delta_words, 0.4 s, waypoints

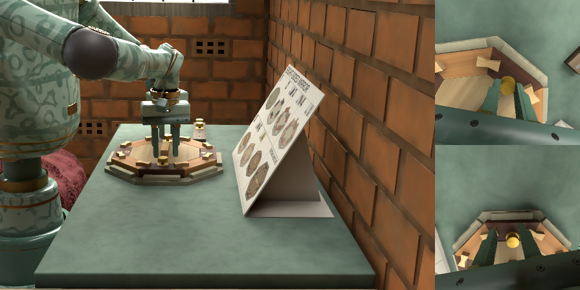R -117 383 1179, 0 100 0, -97 0 -23, 36. L -134 405 1415, 0 100 0, 89 0 45, 24. Base. Camera 1284, 1 29 96, 100 -2 0

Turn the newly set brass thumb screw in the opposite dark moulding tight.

R right 0 tipaway 0 L down 1 cw 35 close 10 B500500500
